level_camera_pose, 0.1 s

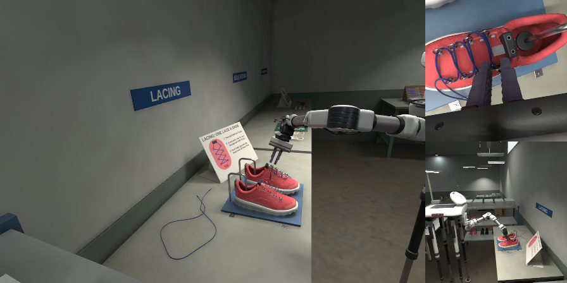R 280 484 1038, -45 87 -21, -83 -32 47, 13. Base. Camera 639, -3 32 95, 100 9 0
R570621510455587479417468547013 B500500500

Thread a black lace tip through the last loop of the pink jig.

R570621509454586479419469549013
